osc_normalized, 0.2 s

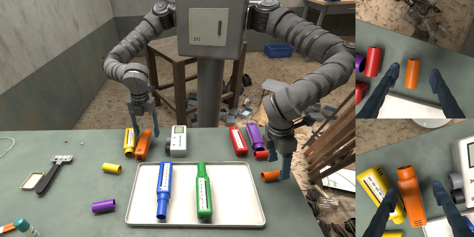R 531 -146 66, 0 0 -100, -19 98 0, 70. L 561 358 64, -9 19 -98, 90 44 0, 60. Camera 1073 225 609, -74 -31 -60, -35 94 -6

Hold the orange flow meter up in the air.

[0.027, 0.024, 0.014, 0.000, 0.000, 0.060, -0.14, 0.000, 0.000, 0.000, 0.000, 0.000, 0.000, 0.03]
